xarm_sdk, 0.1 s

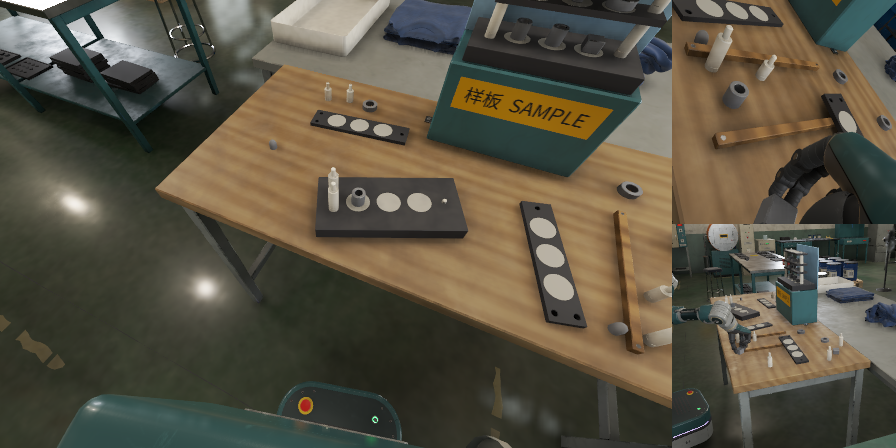R 227 -695 66, -1 1 -100, 90 44 -1, 23, tips 16 28 124, 24 65 125, 6 65 125, -10 40 60, -21 40 54. Base. Camera 120 5 505, 54 10 -83, 17 -99 -1
arm.set_servo_cartesian([227.2, -694.6, 66.1, -179.6, -0.9, 116.0])
arm.set_gripper_position(201)
arm.move_thumb(15.6, 27.8, 124.0)
arm.move_index(24.0, 65.5, 125.0)
arm.move_middle(6.1, 65.5, 125.0)
arm.move_ring(-9.7, 39.9, 60.2)
arm.move_little(-21.0, 39.9, 54.4)
base.move(0.0, 0.0, 0.0)

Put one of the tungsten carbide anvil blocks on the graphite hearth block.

arm.set_servo_cartesian([254.9, -655.3, 88.2, -179.3, -1.0, 115.1])
arm.set_gripper_position(72)
arm.move_thumb(17.4, 46.6, 118.2)
arm.move_index(22.7, 56.4, 122.5)
arm.move_middle(5.9, 55.6, 121.2)
arm.move_ring(-9.8, 40.4, 57.7)
arm.move_little(-20.8, 40.0, 53.5)
